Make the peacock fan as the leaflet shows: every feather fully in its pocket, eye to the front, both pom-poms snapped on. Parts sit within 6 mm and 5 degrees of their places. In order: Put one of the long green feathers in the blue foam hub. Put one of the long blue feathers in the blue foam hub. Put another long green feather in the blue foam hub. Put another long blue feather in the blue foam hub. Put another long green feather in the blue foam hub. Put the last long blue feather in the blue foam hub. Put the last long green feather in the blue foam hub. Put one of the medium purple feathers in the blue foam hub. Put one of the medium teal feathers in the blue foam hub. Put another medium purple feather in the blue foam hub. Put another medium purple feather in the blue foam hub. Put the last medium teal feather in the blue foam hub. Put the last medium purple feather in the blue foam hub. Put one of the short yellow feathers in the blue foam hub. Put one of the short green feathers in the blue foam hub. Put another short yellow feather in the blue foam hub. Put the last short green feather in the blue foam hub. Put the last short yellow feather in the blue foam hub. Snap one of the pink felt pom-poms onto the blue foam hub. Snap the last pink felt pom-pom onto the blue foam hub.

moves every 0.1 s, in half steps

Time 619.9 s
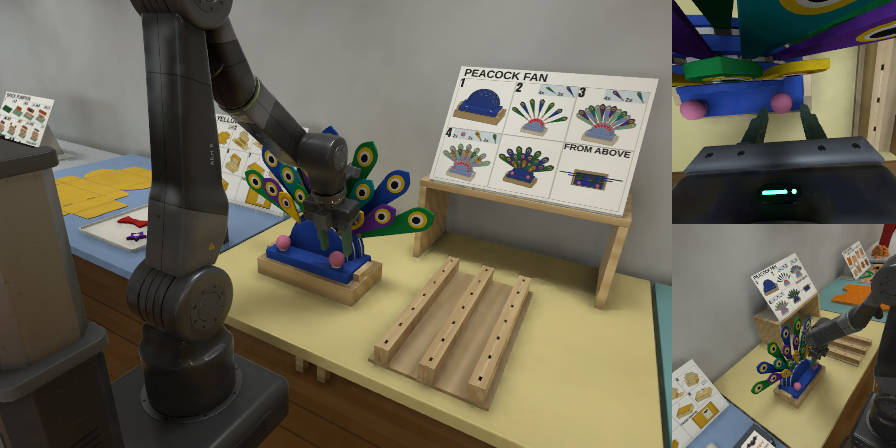C523 R502607466512597521585500448046e449487410

R503424434
R507430422
R508436424
R505444436
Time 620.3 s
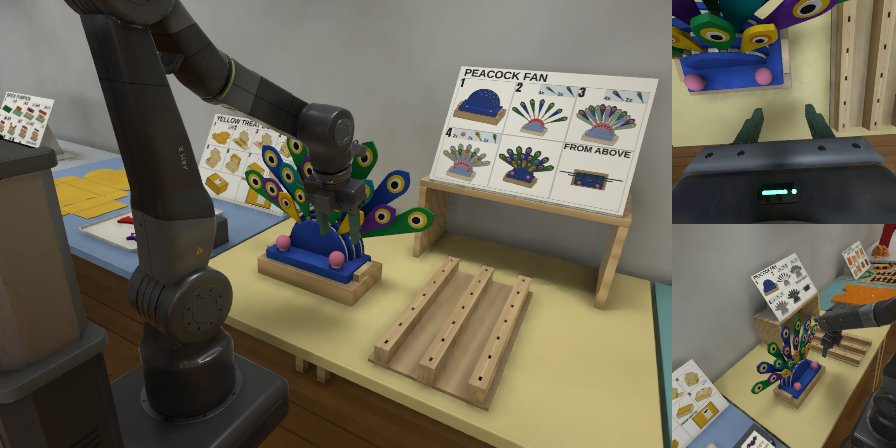C523 R503592451512597521585500448060e437486391

R504456451
R503470463
R502484480
hold
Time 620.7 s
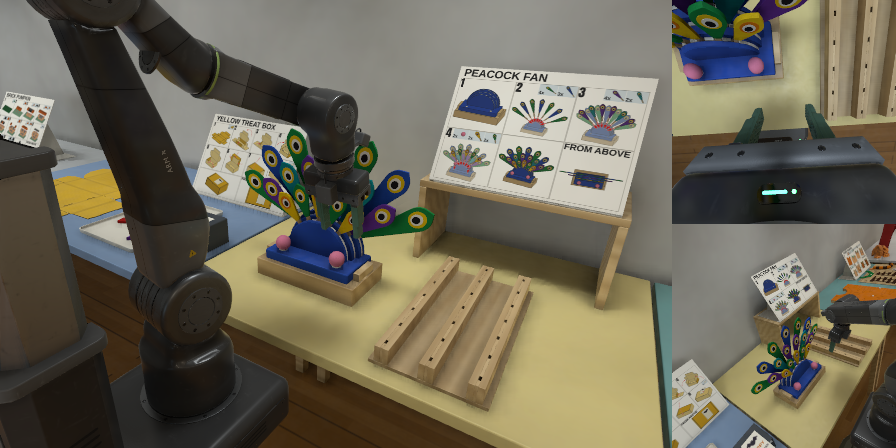C523 R504586444512597521585500448060e430487385

hold
hold
hold
hold
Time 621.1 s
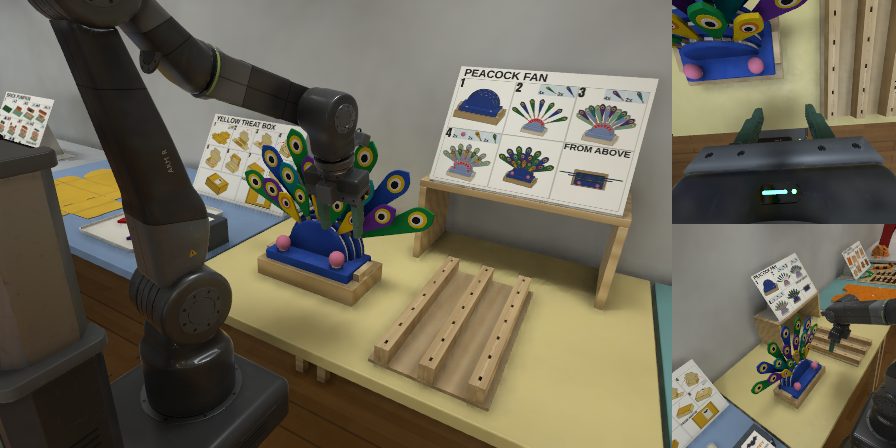C523 R504587444512597520585500448060e430487385

hold
hold
hold
hold
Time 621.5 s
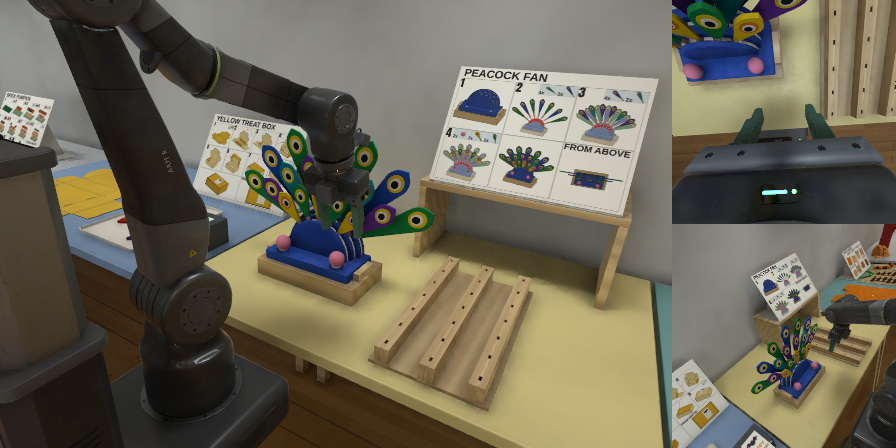C523 R504587444512597520585500448060e430487385

done
